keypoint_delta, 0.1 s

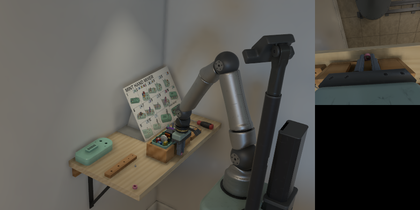R 155 1057 1623, 0 100 0, -56 0 -83, 19. Base. Camera 1080, 2 44 90, 100 -4 0

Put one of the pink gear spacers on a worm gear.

R500475500489500484511500516 B500500500
